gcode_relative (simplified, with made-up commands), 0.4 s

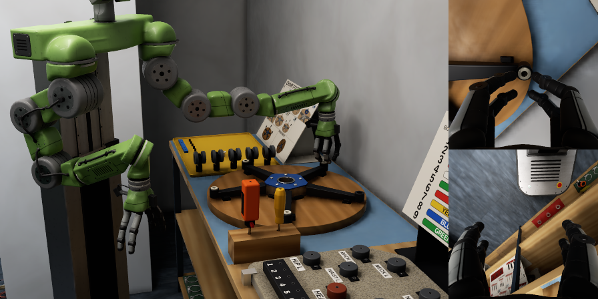R 267 -180 52, 0 0 -100, 0 100 0, 126, tips 18 -74 147, 18 74 147, -18 74 147, -18 -74 147. L 541 594 89, 5 3 -100, 21 98 4, 24, tips 18 21 146, 18 -19 146, -18 -18 146, -18 17 146. Base. Camera 1160 -1304 782, -46 83 -32, 88 48 -1

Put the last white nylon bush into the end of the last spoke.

T2 G91 G1 X-0.3 Y-0.1 Z25.5 A0.0 B0.0 C0.0 S30.0
T2 M100 (thumb) 0.0 -1.0 -0.1
T2 M100 (index) 0.0 1.5 0.3
T2 M100 (middle) 0.0 -1.3 0.2
